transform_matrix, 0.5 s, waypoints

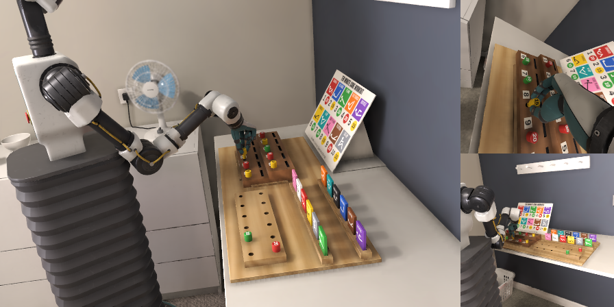R 559 -115 983, 1 -2 -100, 82 58 0, 13, tips 14 32 124, 24 59 125, 6 61 125, -10 43 56, -22 41 51. Base. Camera -86 -1363 1574, 39 83 -39, 87 -47 -12
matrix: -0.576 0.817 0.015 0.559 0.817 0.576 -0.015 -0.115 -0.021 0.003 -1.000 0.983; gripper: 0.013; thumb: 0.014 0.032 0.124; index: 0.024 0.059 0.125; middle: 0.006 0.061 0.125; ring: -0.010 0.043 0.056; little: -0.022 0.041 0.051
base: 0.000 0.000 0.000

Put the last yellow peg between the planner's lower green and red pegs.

matrix: -0.576 0.817 0.021 0.558 0.817 0.576 -0.011 -0.115 -0.021 0.011 -1.000 0.972; gripper: 0.000; thumb: 0.015 0.042 0.121; index: 0.023 0.054 0.123; middle: 0.006 0.056 0.123; ring: -0.011 0.043 0.056; little: -0.021 0.041 0.052
